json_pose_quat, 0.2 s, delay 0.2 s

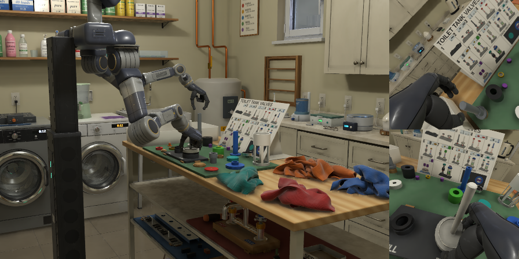R 439 -80 65, 5 41 -91, 99 -13 0, 50, tips 14 4 124, 16 93 125, 6 44 63, -10 41 57, -22 41 51. L 681 279 215, 0 0 -100, -94 35 0, 40, tips 15 -20 124, 23 -74 125, 6 -74 125, -10 -40 66, -21 -39 59. Base. Camera -468 -1840 451, 46 87 -15, 88 -47 0
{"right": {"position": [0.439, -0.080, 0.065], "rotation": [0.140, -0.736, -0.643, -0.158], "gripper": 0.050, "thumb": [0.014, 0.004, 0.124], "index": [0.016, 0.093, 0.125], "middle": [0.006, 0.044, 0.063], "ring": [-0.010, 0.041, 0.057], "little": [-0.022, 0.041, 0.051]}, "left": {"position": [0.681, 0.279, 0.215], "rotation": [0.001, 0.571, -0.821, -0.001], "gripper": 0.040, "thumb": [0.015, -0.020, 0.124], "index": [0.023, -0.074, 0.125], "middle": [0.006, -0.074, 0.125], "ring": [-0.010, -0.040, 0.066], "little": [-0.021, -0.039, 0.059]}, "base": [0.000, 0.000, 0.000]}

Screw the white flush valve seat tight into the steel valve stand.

{"right": {"position": [0.440, -0.083, 0.064], "rotation": [0.131, -0.753, -0.625, -0.159], "gripper": 0.035, "thumb": [0.020, 0.016, 0.125], "index": [0.014, 0.080, 0.126], "middle": [0.006, 0.045, 0.063], "ring": [-0.010, 0.043, 0.056], "little": [-0.021, 0.041, 0.052]}, "left": {"position": [0.682, 0.277, 0.215], "gripper": 0.039, "thumb": [0.015, -0.021, 0.124], "index": [0.023, -0.073, 0.125], "middle": [0.006, -0.073, 0.125]}}
